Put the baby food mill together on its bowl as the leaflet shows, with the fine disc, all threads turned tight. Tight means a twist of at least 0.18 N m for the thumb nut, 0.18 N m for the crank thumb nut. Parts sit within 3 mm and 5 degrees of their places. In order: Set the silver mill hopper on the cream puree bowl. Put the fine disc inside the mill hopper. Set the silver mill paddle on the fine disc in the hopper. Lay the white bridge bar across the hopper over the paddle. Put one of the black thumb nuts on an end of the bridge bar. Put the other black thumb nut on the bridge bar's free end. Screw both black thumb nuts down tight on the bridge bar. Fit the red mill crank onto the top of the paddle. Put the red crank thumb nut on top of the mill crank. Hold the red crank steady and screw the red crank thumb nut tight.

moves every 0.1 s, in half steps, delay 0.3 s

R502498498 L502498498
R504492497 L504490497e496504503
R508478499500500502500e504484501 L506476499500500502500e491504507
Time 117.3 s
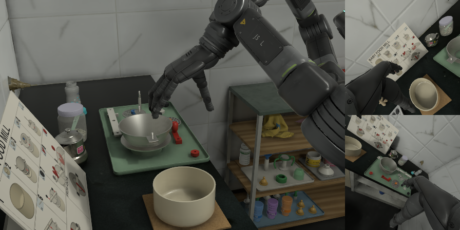C524 R554571551500600500401500488096t515488623i521606624m504606625r487607622l472604602e624574590 L504582439500600500599500512096t515512623i521394624m504394625r487393622l472396602e562563376

R510460499e509466503 L508460499e490498514
R508448499e510450502 L508446499e493488519
R506442499e512438498 L506440499e495482523
R502448498e512444500 L502450498e499478520
R499458496e509452503 L500460498e502478514
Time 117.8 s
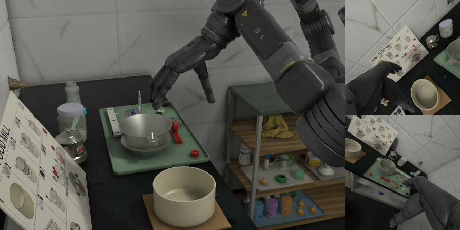C524 R555565552499600500401499488096t515488623i521606624m504606625r487607622l472604602e625570590 L505575439499600500599501512096t515512623i521394624m504394625r487393622l472396602e561563377

R500460498e509454503 L499462496e502476514
R500458498e509452503 L500458498e502476516
R500456498e508450501 L500458498e500476516
R497458496e506452501 L500462498e501480518
R497464496e504456501 L498468498e499486518
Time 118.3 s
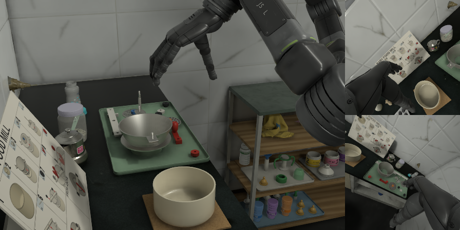C524 R555552552500600500401500488096t515488623i521606624m504606625r487607622l472604602e628555590 L505563439500600500599500512096t515512623i521394624m504394625r487393622l472396602e561557381

R495476497500500500500e501468506 L498480498e496494517
Re497486507 L497492496500500498500e494508515
hold
L500502498
R502494498500500500500
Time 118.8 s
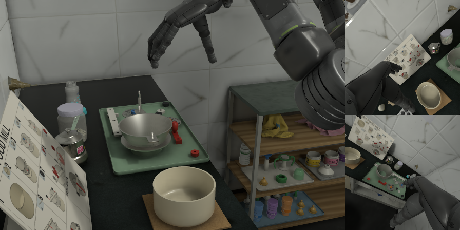C524 R555544552500600500401500488096t515488623i521606624m504606625r487607622l472604602e630543590 L504555439499600500599501512096t515512623i521394624m504394625r487393622l472396602e561552386

hold
R502496498
R498500502
R490506514496502501500
R482516525492504501500 L500498498
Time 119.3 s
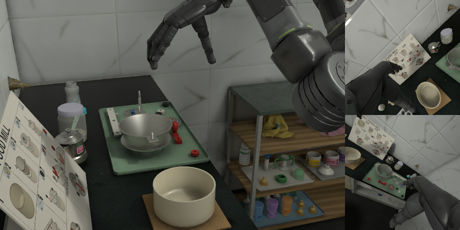C524 R554544551500600500401500488096t515488623i521606624m504606625r487607622l472604602e630542590 L504555439500600500599500512096t515512623i521394624m504394625r487393622l472396602e560554387

R471526537490506503500e486544516
R460538544488508504500e482552517
R448548546486508502500e472564518
R438560542488506500500
R428572533490502500500e449574512
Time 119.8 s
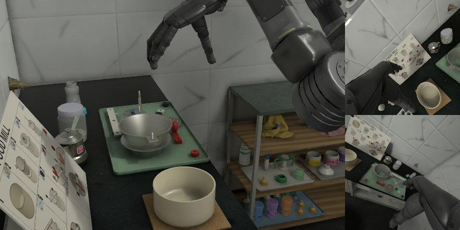C524 R549549558498600494400498491096t515488623i521606624m504606625r487607622l472604602e627548593 L504555439500600500599500512096t515512623i521394624m504394625r487393622l472396602e560554387

R418580518494500499500e434576506
R411580499498498498500e425570497
R410578481502494498500
R410572465504492499500e414556481
R412564453508490501500e432520480
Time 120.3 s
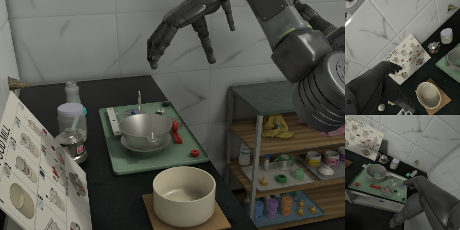C524 R533565567498599484400497494096t515488623i521606624m504606625r487607622l472604602e615567596 L504555439500600500599500512096t515512623i521394624m504394625r487393622l472396602e560554387

R421550447514490500500e434508476
R433540443514488502500e433510472
R445530446515488504500e441504472
R457520454513492504500e454502477
R468510464510494502500e463500479
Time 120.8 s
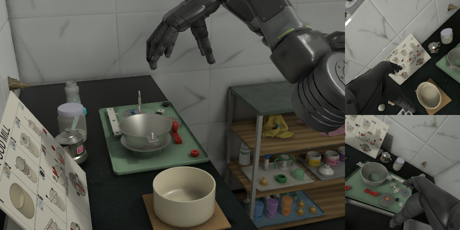C524 R507585557502600490401500486096t515488623i521606624m504606625r487607622l472604602e593579591 L504555439500600500599500512096t515512623i521394624m504394625r487393622l472396602e560554386

R482504476507496503500e478498487
R494500489504498501500e495498497
R501498496
hold
hold
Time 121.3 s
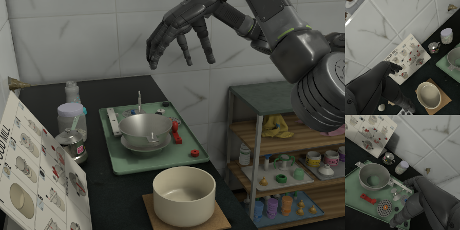C524 R498590548501600499402500479096t515488623i521606624m504606625r487607622l472604602e582579585 L504555439500600500599500512096t515512623i521394624m504394625r487393622l472396602e560554387

hold
hold
R504496497
R505494495
hold
hold
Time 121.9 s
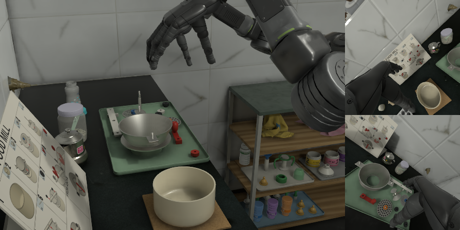C524 R497590548500600500402500479096t515488623i521606624m504606625r487607622l472604602e582579585 L504556439500600500599500512096t515512623i521394624m504394625r487393622l472396602e560554387

hold
B501496505
B505486518
B510473533
B514465542
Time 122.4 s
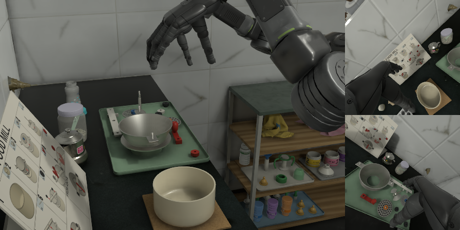C524 R498590547500600500402500479096t515488623i521606624m504606625r487607622l472604602e582579585 L504555439500600500599500512096t515512623i521394624m504394625r487393622l472396602e560554387

B514466541
B510474532
B504488515
R514486486
hold
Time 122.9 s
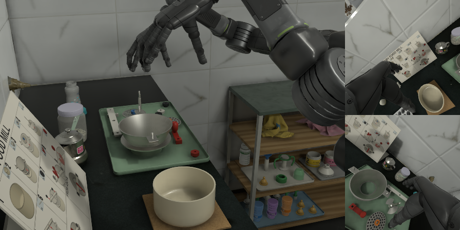C524 R479591544501600500406501467096t515488623i521606624m504606625r487607622l472604602e560579590 L499556437501600499597499525096t515512623i521394624m504394625r487393622l472396602e562554391

hold
hold
hold
hold
hold
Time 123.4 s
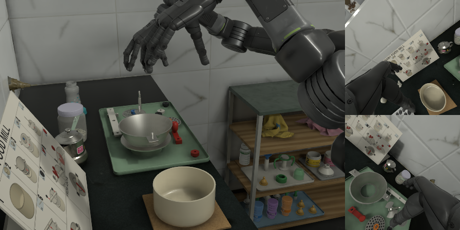C524 R479589541500600501406500465096t515488623i521606624m504606625r487607622l472604602e556579591 L501555434500600500596500526096t515512623i521394624m504394625r487393622l472396602e563554391

hold
hold
hold
hold
Li501500500r500508501l500501501
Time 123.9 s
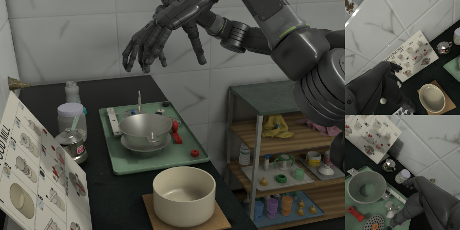C524 R478590542500600500406500465096t515488623i521606624m504606625r487607622l472604602e556579591 L500555435500600500597500526096t515512623i521394624m504394625r487393622l472396602e563554391

Li502500500m501500500r500538496l502520507
Li502500500m502500500r502563471l505552498
Lr502552450l507562471
Lr502525452l505540452
Lr501504474l502512464
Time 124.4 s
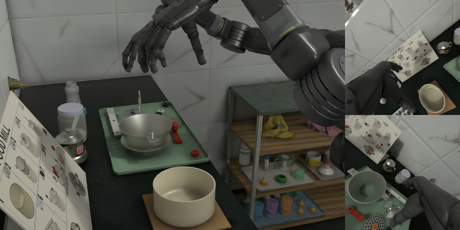C524 R478590542501600500406500465096t515488623i521606624m504606625r487607622l472604602e556579591 L499555435500600500597500526096t515512623i522395624m505394625r487421621l473409608e563554392

Ll500499483
hold
Lr500500499
Ri501500500r500492501l500499501
Ri502500500m501500500r500462496l502480507 Ll500500499
